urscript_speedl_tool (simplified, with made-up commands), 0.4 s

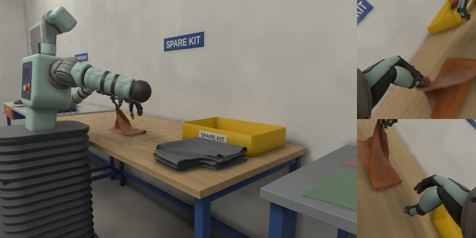R -237 213 1436, 7 99 16, 43 -17 89, 47, tips 13 9 104, 18 69 105, 4 69 105. L -381 183 1645, 22 97 8, -91 23 -34, 0, tips 12 -33 105, 18 -41 105, 3 -42 105. Base. Camera 349, 0 16 99, 100 0 0

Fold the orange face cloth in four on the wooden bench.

right: speedl(in_tool([0.010, 0.003, 0.006, 0.05, 0.01, 0.00]), a=5)
right: rq_move(107)
right: set_thumb([0.000, 0.000, 0.000])
right: set_index([0.000, 0.000, 0.000])
right: set_middle([0.000, 0.000, 0.000])
left: speedl(in_tool([-0.057, -0.083, 0.021, -0.12, -0.08, -0.39]), a=5)
left: rq_move(255)
left: set_thumb([0.000, 0.000, 0.000])
left: set_index([0.000, 0.000, 0.000])
left: set_middle([0.000, 0.000, 0.000])
set_base([0.000, 0.000, 0.000])
